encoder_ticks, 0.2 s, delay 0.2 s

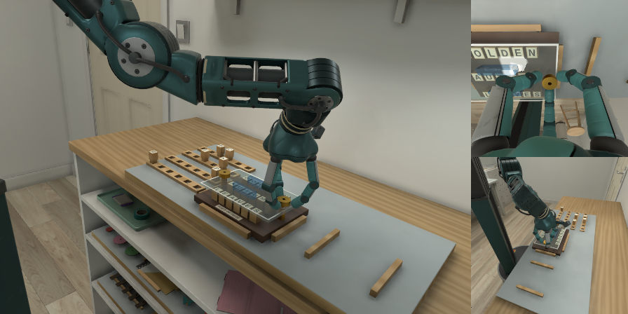R joints 84 37 54 38 -102 77, 196 -467 85, 0 -1 -100, -92 -40 1, 29, tips 0 -23 152, 20 11 153, -20 11 152. Torso joints 813. Base. Camera -396 -437 402, 92 11 -37, 14 -99 6
3003,2468,2667,2486,890,2925,29,0,-23,152,20,11,153,-20,11,152,813,0,0,2048

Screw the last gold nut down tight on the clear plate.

2987,2559,2493,2407,807,2661,9,0,-18,151,13,7,151,-14,8,151,813,0,0,2048
